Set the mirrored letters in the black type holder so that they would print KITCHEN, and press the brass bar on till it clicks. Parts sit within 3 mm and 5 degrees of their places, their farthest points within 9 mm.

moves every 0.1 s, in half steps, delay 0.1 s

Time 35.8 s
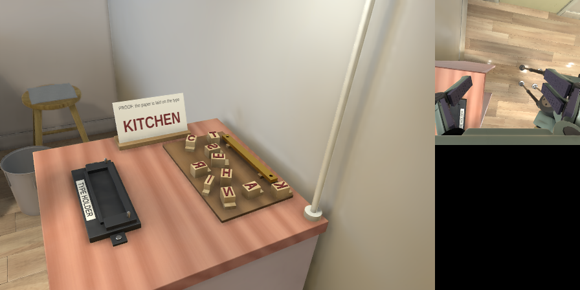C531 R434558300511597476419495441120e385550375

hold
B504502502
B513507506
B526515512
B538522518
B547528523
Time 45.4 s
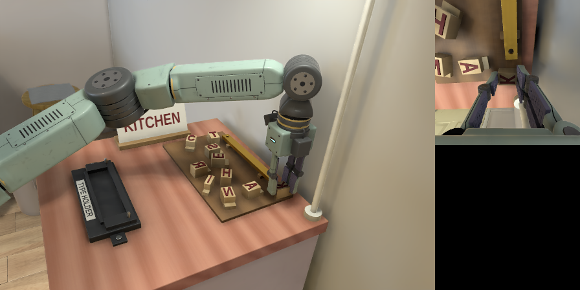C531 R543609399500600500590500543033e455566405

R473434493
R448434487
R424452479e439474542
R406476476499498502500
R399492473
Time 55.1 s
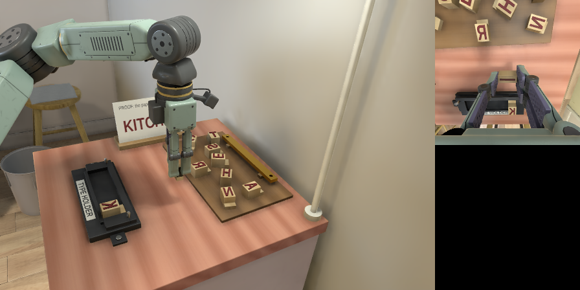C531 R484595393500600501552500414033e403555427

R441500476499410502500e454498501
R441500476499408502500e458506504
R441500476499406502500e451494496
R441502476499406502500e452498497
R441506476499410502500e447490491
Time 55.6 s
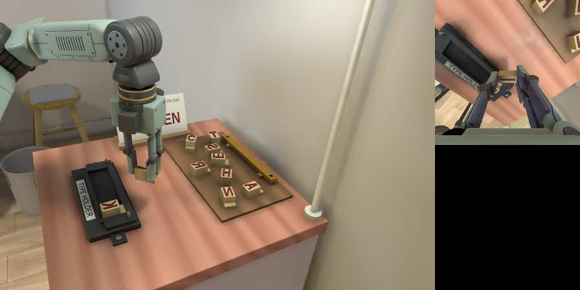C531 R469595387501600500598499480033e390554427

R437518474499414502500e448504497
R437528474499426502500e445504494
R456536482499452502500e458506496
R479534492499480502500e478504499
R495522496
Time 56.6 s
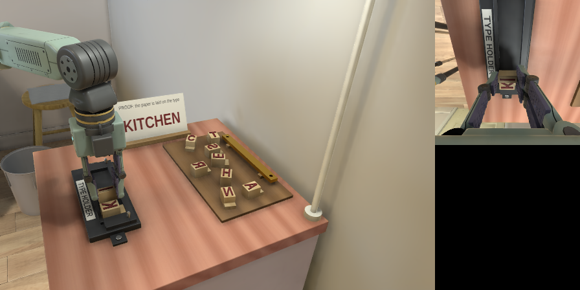C531 R453603380500600500588500547033e376555426

R501508498
R501512498
R501510498
R500508497
R500508497
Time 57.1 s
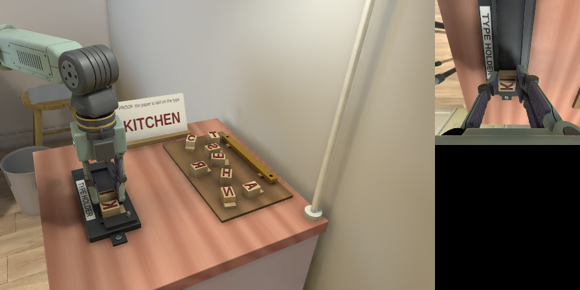C531 R453605380500600500588500547033e376555426

R500510497
R501512498
R501512498
R501508498
R501504498
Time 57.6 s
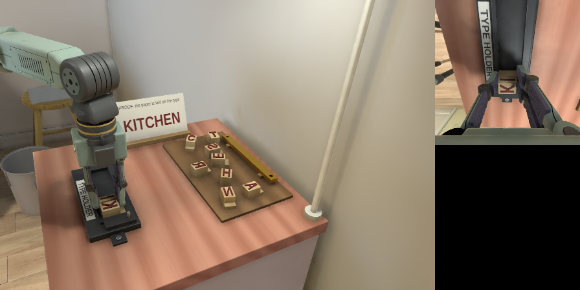C531 R454608379500600500588500547033e377556426

hold
hold
R500502500500500500510
R500502500500500500509
hold
hold
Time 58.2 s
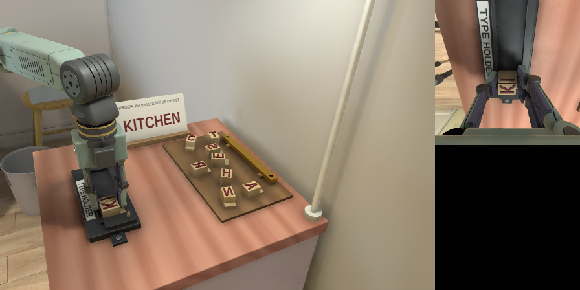C531 R454608379500600500588500547041e377556426

R502490501
R502476501
R511462515500504500500
R528454540500508500500
R545460563500522500500e528516513
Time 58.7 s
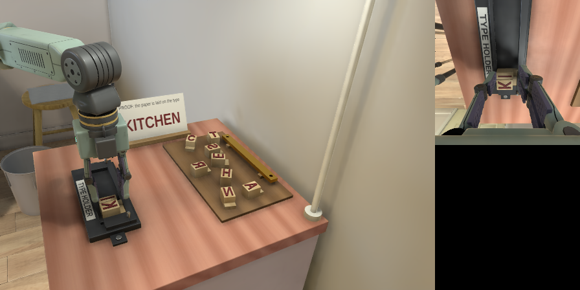C531 R455603381500600500589500545042e377555426

R556476579500540500500e542536524
R562492585500556500500
R564500589500568500500
R564502589501574498500e547530514
R566502593501578498500e542514506
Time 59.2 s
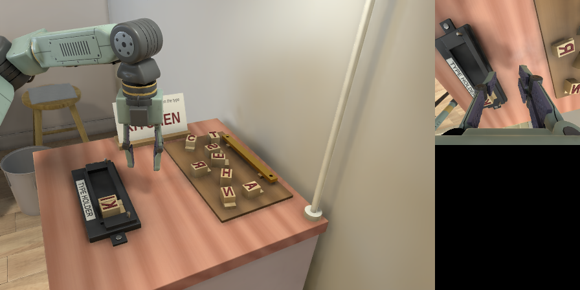C531 R470598402500600499600500503042e387563431

R565500590504576498500e545508503
R564500589504576498500e546498499
R565502590501576498500e548502498
R564502592501576498500
R565502590501576498500e561506495
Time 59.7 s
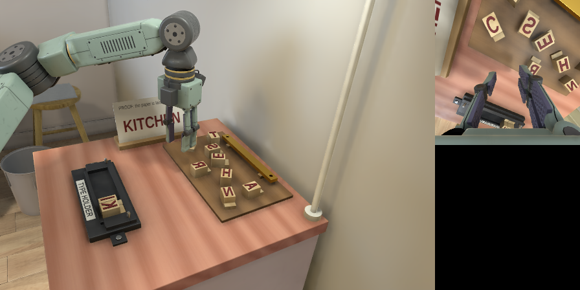C531 R486598425499600499581500441042e399565432

R564502589502574497500e561494488
R562504588502566497500e565498486
R562512588504554498500
R551520569504536498500
R532528541
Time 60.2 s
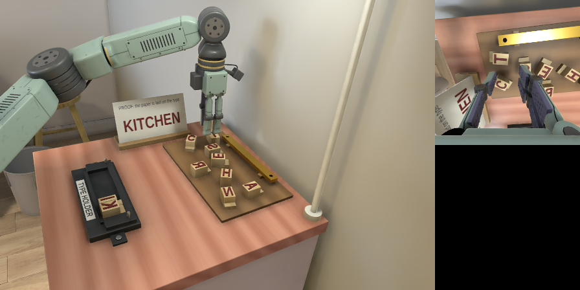C531 R503600449499600499535499406042e420567428

R516524522501506498500
hold
hold
hold
hold
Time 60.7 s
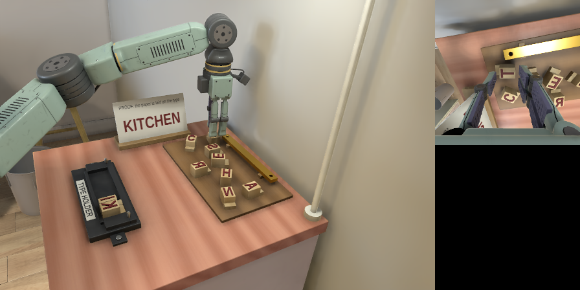C531 R505603451500600499532499405042e422569428

R500506500503500500500
R500514500
R500524500
R500528500
R500526500
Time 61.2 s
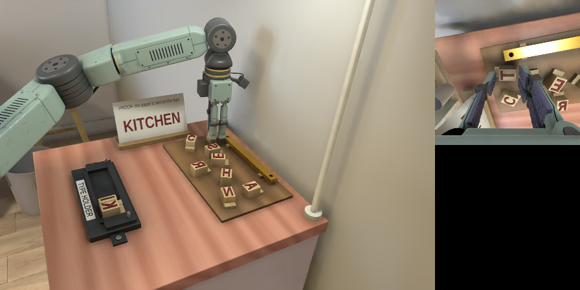C531 R505607451500600501532501405042e421570429

R500518500500500500485
hold
hold
hold
R500500500
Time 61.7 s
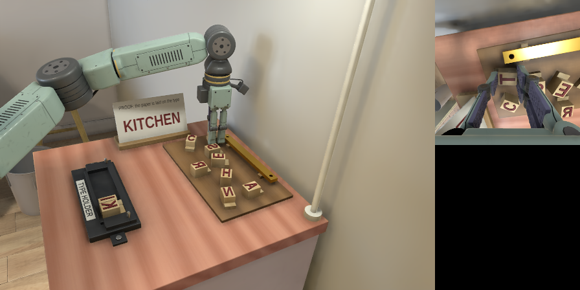C531 R505610451500600501532501405033e420572430

hold
R500498500
R500482500
R498464496500502500500
R486440482500504500500
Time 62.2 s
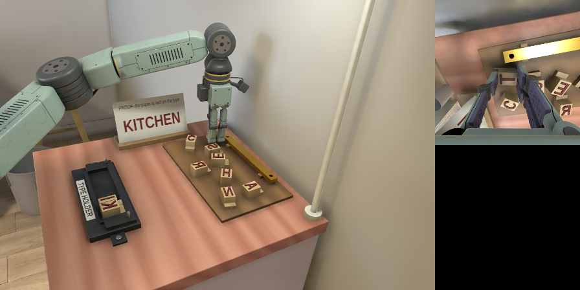C531 R505606451500600501532501405033e421570429

R470428463500510500500
R449440441500524500500
R437468424500538500500
R428488415499552502500
R429496414496558502500e426496510
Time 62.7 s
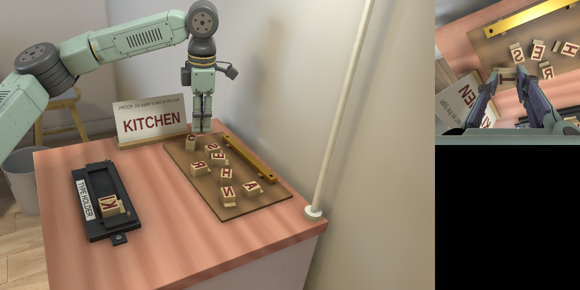C531 R494595438501600502512502401033e411564430

R429500414496562502500e428490504
R426500411499564502500e433496503
R427502410499564502500e444510506
R429502411496564502500e446500500
R429502414496562502500e445490494
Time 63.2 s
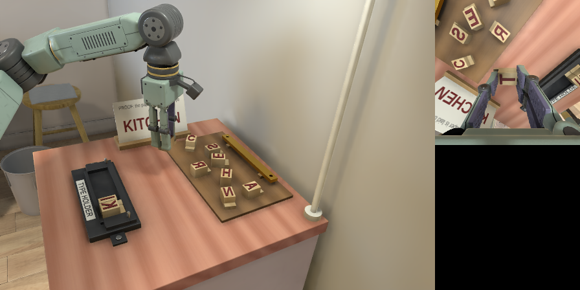C531 R476595416501600502459502409033e393564431

R428500412499562502500e452500497
R428500412499562502500e462512502
R429504414499560502500e458496494
R433516416498548503500e459494492
R440530426496534502500e470508498
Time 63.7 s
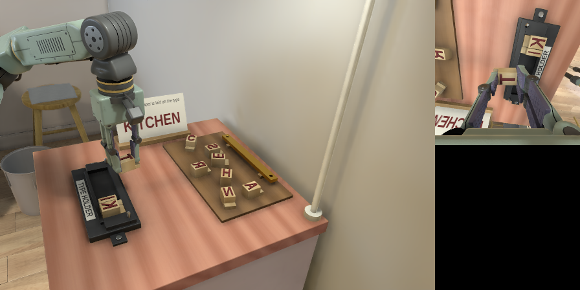C531 R457595393501600502418502443033e380563430

R461540452496520502500e484522505
R482538477
R496524492
hold
hold
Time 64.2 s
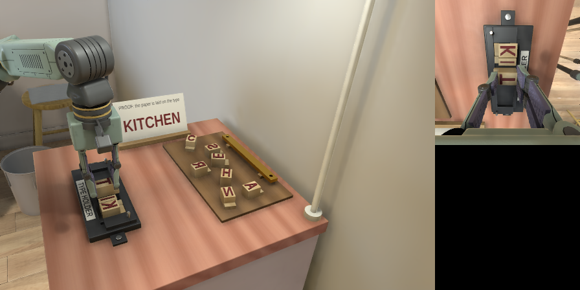C531 R451603385500600500412500453033e376566430

R500500500
R500502500
R501504498
R501508496
R501510496
R501510498
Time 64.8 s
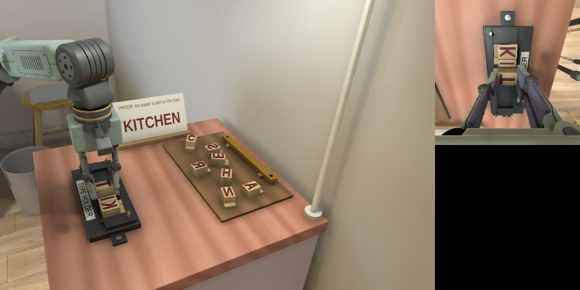C531 R451604384500600500412500453033e376566431

R503508500
R502506501
R500508500
R501510498
R502512497
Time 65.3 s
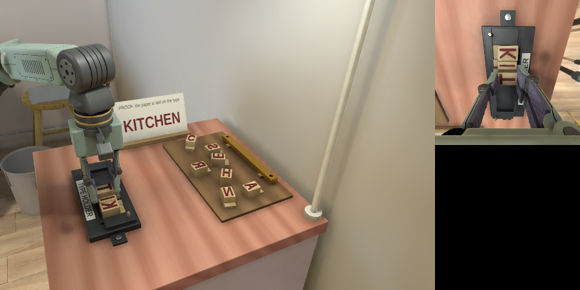C531 R451607384500600500412500453033e376567431

R504510495
R504508495
R502506497
hold
hold
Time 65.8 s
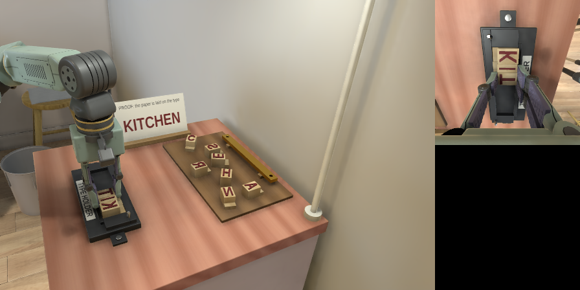C531 R451608383500600500412500453033e377567431

R501500498
R501500498501500498510
R501500498501500498509
hold
hold
R500498500
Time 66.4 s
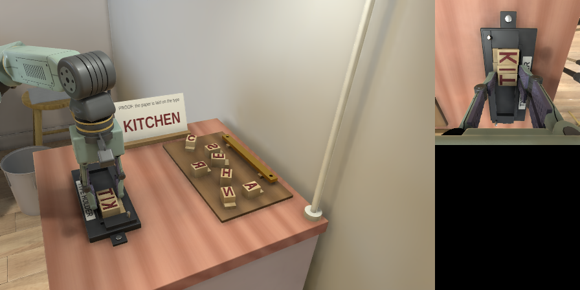C531 R452608383501600500412501453042e377567431

R502486501
R504472505
R515458523500498500500
R529452548499492502500
R544464569500478500500
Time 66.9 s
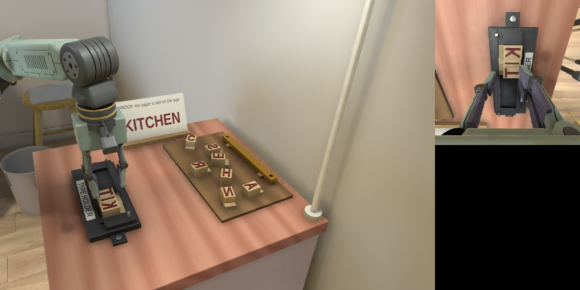C531 R455601388500600500413500451042e378565431

R551482582500466500500
R557496589500456500500
R555500590500452500500
R555500590503450500500
R557500591503450500500
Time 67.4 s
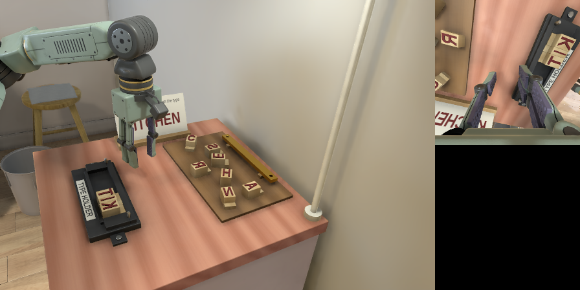C531 R468598410500600499437499422042e383561430

R557502589501450498500
R557502589501450498500
R555502590503450500500
R557502589503452500500
R555508587503460500500
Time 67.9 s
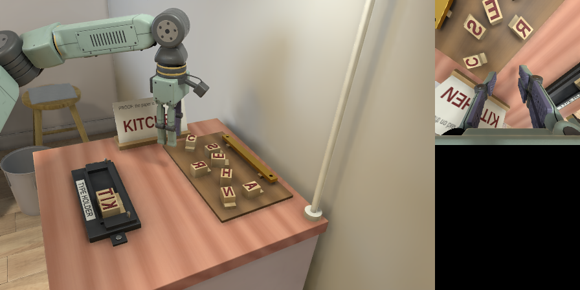C531 R481598431500600499472499404042e392559430

R549518575501470498500
R534524552501482498500
R519528529
R507518510
R502508504503500500500
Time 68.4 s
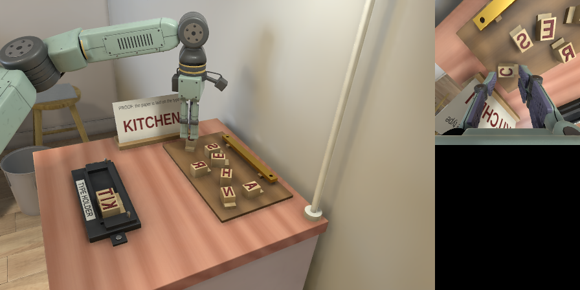C531 R490603445500600499490499401042e403562430

hold
hold
R500506500
R500514500
R500524500
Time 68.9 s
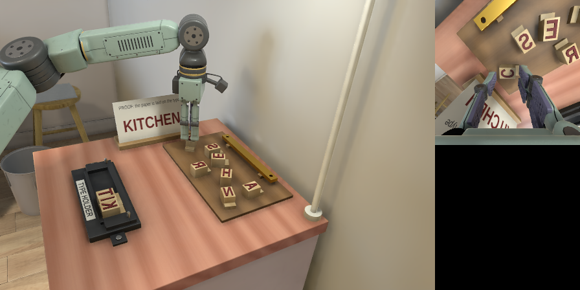C531 R490605445500600500490500401042e403562430

R500528500
R502526501
R502518501500500500485
hold
hold
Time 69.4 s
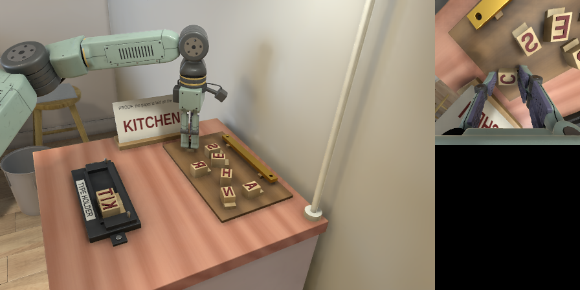C531 R490610445500600500490500401040e403565431

hold
hold
hold
R498498499
R498484499
